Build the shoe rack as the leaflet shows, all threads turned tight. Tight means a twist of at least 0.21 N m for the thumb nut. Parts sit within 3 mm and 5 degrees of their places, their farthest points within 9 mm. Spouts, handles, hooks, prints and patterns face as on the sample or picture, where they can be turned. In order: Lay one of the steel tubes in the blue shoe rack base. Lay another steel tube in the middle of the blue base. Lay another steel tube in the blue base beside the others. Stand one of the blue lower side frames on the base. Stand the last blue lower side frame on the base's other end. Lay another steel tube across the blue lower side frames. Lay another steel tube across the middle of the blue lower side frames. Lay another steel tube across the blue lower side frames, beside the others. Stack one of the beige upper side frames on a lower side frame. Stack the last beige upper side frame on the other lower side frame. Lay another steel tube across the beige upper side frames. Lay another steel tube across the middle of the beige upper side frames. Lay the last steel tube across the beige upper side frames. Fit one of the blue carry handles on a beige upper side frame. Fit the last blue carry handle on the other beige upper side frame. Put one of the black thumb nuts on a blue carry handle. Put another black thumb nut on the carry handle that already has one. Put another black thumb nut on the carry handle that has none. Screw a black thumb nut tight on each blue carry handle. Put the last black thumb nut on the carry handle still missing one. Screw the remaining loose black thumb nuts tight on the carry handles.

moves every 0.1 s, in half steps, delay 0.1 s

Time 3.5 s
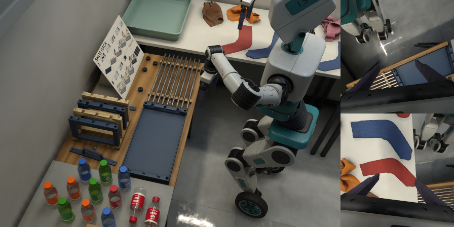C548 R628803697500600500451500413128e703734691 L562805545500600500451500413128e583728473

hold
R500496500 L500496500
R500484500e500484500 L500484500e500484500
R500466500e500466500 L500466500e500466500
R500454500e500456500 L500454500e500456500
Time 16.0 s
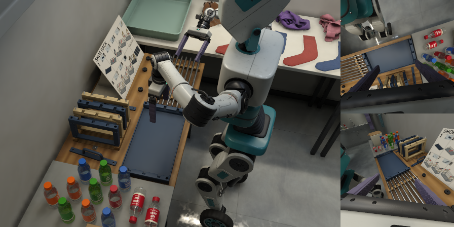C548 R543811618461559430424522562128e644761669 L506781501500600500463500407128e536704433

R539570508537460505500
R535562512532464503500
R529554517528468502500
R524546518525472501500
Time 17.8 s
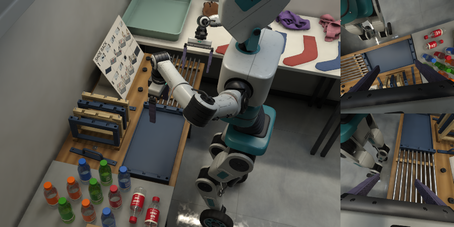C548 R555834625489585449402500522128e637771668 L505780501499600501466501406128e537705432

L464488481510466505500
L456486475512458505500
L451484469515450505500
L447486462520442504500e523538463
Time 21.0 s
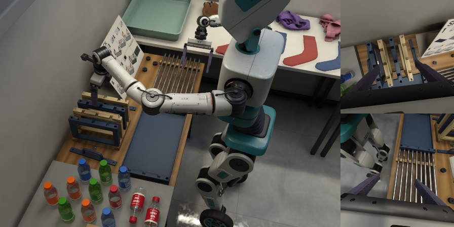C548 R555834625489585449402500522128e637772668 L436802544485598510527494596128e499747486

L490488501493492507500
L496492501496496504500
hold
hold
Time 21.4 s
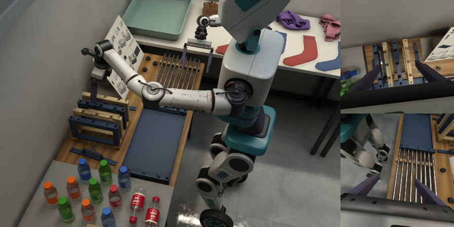C548 R555834625489585449402500522128e637772668 L435799545481598504522500597128e499745489

hold
R500514500500500500460
R500530500500500500460
R500548500500500500460
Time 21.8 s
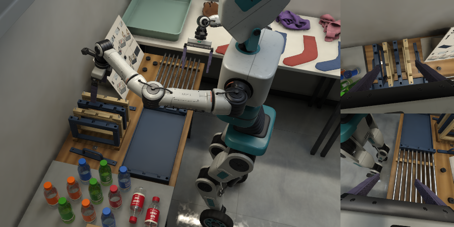C548 R555836625489585449402500522128e637773667 L435799545481598504522500597128e499745489

R500560500
R500558497
R500548500501502501460
R501538501501502501460
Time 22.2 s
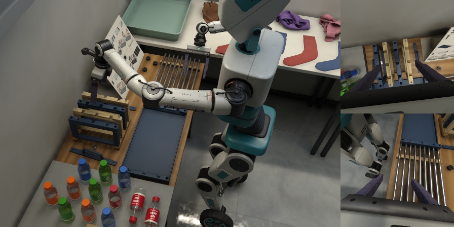C548 R555849625488585449403500522071e636778665 L435799545481598504522500597128e499746489

R500528500500500500460
R499514499500500500467
hold
hold
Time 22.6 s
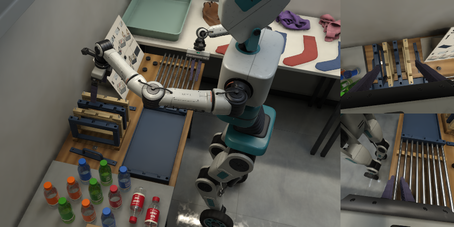C548 R555853625488585449403500523018e636780665 L435799545481598504522500597128e499746489

hold
hold
R500510500
R500518500500498500500
R501524499
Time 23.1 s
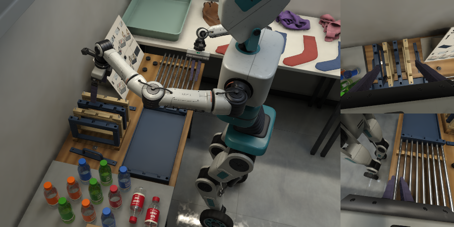C548 R555854625488585449403500523018e636781664 L435799545481598504522500597128e499746489

R500524500
R500524500
R500520500
R500512500
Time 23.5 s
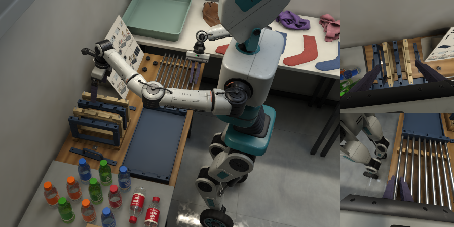C548 R555859625489585449402500522018e635783663 L435799545481598504522500597128e499746489

R500504500
hold
R500500500500500500482
hold
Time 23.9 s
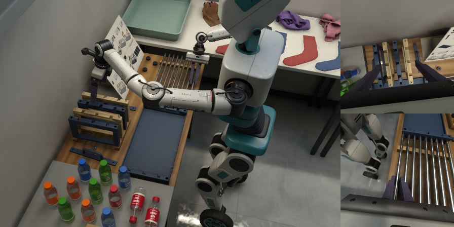C548 R555860625489585449402500522018e635784663 L435799545481598504522500597128e499746489

hold
hold
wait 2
R500484500 L500514500500500500460
R500468497 L500530500500500500460
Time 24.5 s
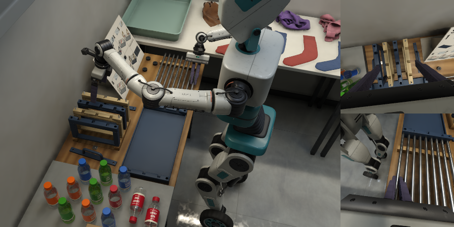C548 R555860625489585449402500522012e635783663 L435800545481598504522500597128e499746489

R495462486 L499550499500500500460
R489464467 L497560500
R479474438501500499500 L499558501
R471484413 L501548501501500501460
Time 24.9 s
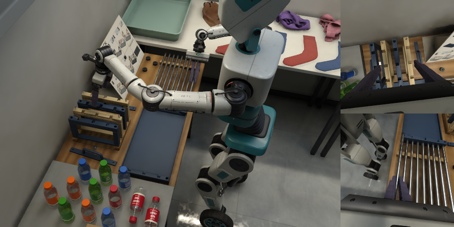C548 R553852620489586450402500522012e633783664 L434811545481598504522500597098e499752488

R467488403 L500536500501500501460
R467490400 L500526500501500499468
R467492400 L500514500
R466494399
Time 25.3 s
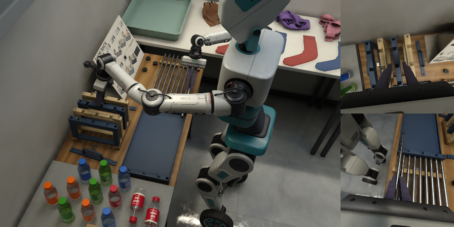C548 R546850598489586450402500522012e622794658 L434818545481598505522500597037e500755488

R466496399
R467496400501500501500
R469496402
R467496400e436538437
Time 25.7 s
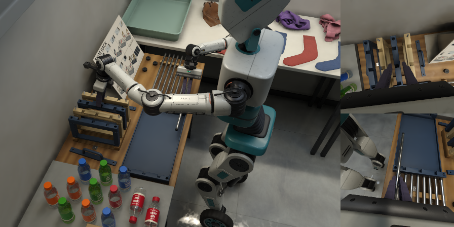C548 R539849576489586451402500522012e607803648 L434818545481598505522499597037e500755488

R467498400e436534431
R467496400e436526431
R467496400e436520428
R467496400500500500500e439514426
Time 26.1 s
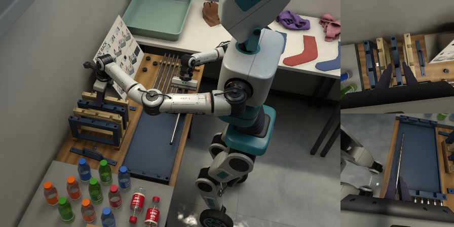C548 R532848554489586451402500522012e593809632 L434818545481598505522499597037e500755488

R467496400
R467496400
R469496405
R471498411501500501500
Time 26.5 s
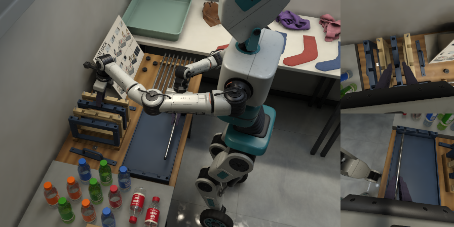C548 R524848532490587451402500522012e580810615 L434818545481598505522499597037e500755488

R477504429
R484512452e487500455
R490520477
R496522493
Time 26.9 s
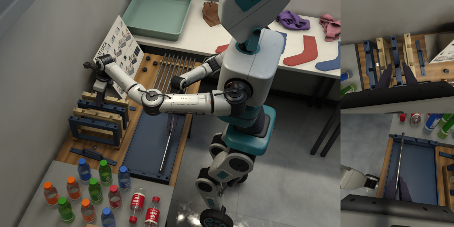C548 R520850518489587452402500522012e576809605 L434818545481598505522499597037e500755488

R500516500
hold
R501500501
hold
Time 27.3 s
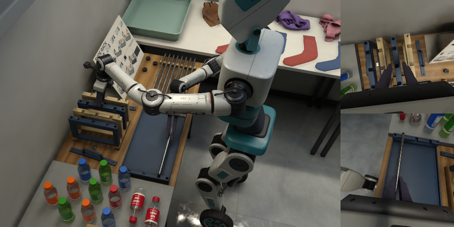C548 R520852518489587452402500522012e576809605 L434818545481598505522499597037e500755488

R500500500
R500508500
R500516497501500499500
R500518497
R499514496
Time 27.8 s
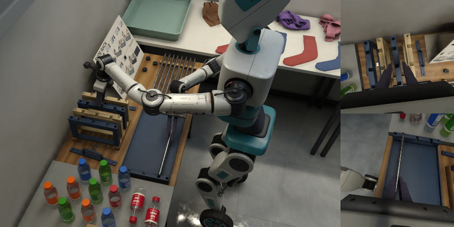C548 R520855518489587452402500522012e577810605 L434818545481598505522499597037e500755488

R499508496
R497504494
R499504496497500500500
R500508497
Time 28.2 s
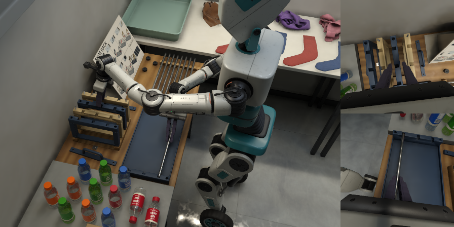C548 R519857517490587452402500522012e577810604 L434818545481598505522499597037e500755488

R499510496496502501500
R500510497496502501500
R500506497
hold
